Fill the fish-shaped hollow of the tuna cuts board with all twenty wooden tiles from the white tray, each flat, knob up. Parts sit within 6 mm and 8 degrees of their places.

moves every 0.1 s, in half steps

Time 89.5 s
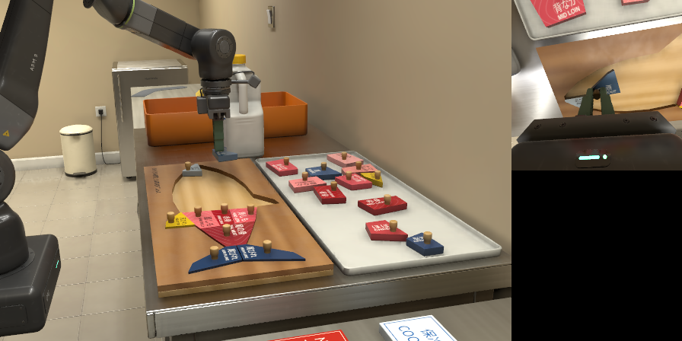C517 R475582564500600500517500401012e409475522

R440516585
R450530569
R471536539
R489534511
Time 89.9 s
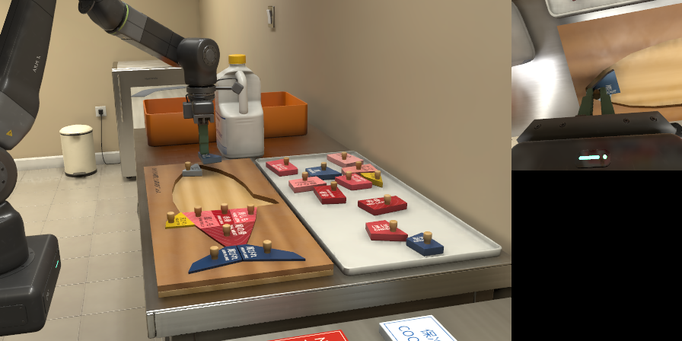C517 R467589577500600500517500401012e406477529

R498522499
R499506498
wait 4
R499498496
R498498494
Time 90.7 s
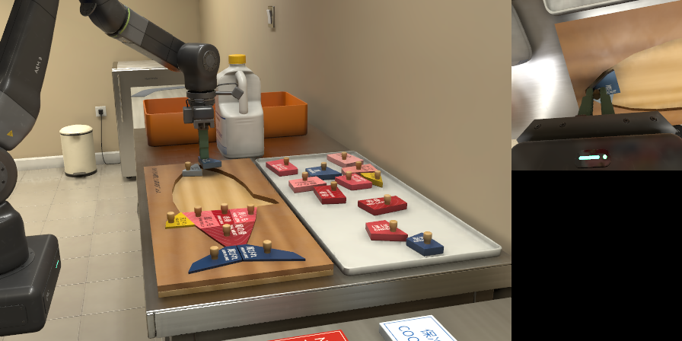C517 R466591577500600500517500401012e407478531

hold
hold
hold
R499500498
R501504496
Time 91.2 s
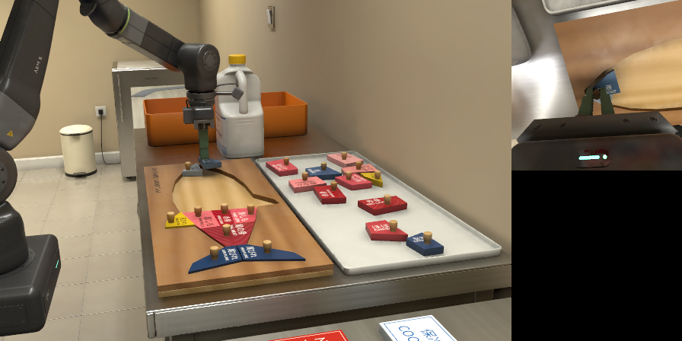C517 R467591577500600500517500401012e407478530

R501506496
R499508496
R497508497
R498508499
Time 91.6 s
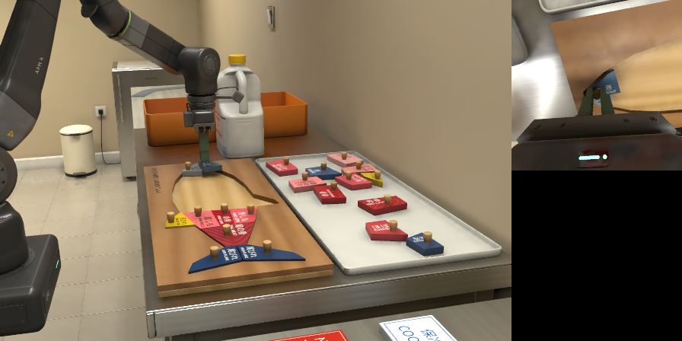C517 R467593576500600500517500401012e408479531

R498508501
R497506503
R495504505
R496504507
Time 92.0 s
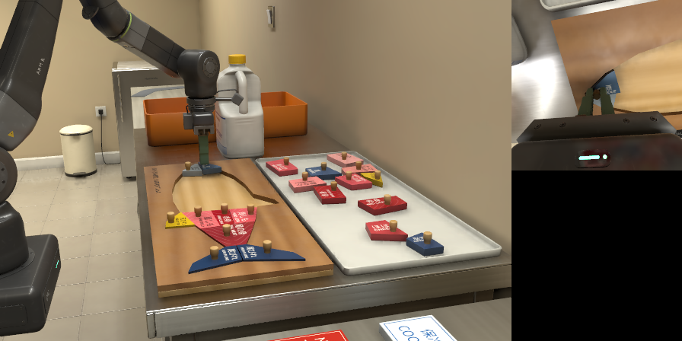C517 R466595578500600500517500401012e408479532

R495502505
R497502503
R498500499499500498515
hold
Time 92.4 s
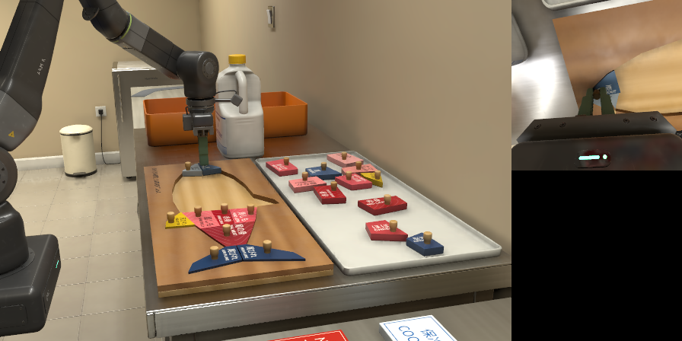C517 R466596578500600500517500401012e408480533

hold
hold
hold
hold
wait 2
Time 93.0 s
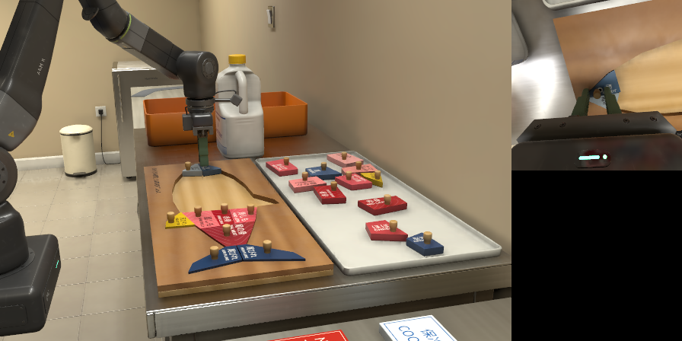C517 R466596578500600500517500401027e408480533

R499480498
R503462495
R515450479
R533450460
